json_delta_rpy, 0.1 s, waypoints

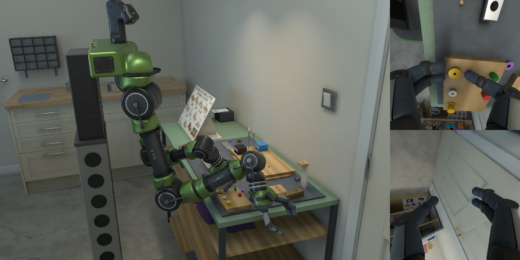R 509 -497 78, 60 -31 -74, 77 49 41, 63, tips 0 -41 145, 12 40 146, -12 40 146. L 385 -163 29, 0 0 -100, 100 1 0, 31, tips 0 24 129, 12 -23 130, -12 -24 130. Base. Camera -30 -1375 778, 24 91 -34, 96 -26 -3

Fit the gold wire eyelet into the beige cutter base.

{"right": {"position": {"x": 0.2, "y": 0.1, "z": 0.1}, "rotation": {"roll": 0.2, "pitch": -0.1, "yaw": 0.5}, "grip": 0.51, "thumb": {"thumb_x": 0.0, "thumb_y": -0.1, "thumb_z": 0.0}, "index": {"index_x": 0.0, "index_y": 0.4, "index_z": -0.1}, "middle": {"middle_x": 0.0, "middle_y": 0.5, "middle_z": 0.0}}, "left": {"position": {"x": -1.0, "y": 0.3, "z": -1.6}, "rotation": {"roll": -0.2, "pitch": 0.1, "yaw": -0.4}, "grip": 0.22, "thumb": {"thumb_x": 0.0, "thumb_y": -2.9, "thumb_z": 1.0}, "index": {"index_x": 0.0, "index_y": 4.0, "index_z": 0.0}, "middle": {"middle_x": 0.0, "middle_y": 4.0, "middle_z": 0.0}}, "base": {"forward": 0.2, "left": -0.7, "turn_left": 0.0}}
